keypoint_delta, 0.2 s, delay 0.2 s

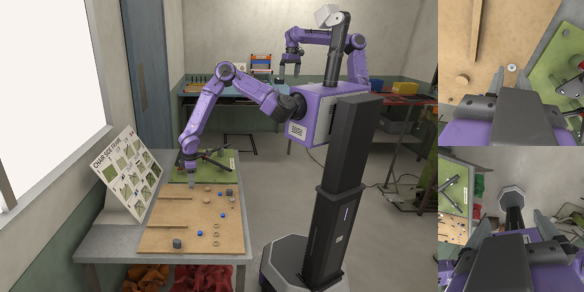R 388 238 1455, 0 100 0, 88 0 47, 94. L -126 653 1033, 0 100 0, -17 0 99, 31. Base. Camera 702, 0 41 91, 100 -1 0

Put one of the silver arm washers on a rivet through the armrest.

R500500500 L500519502 B500500500
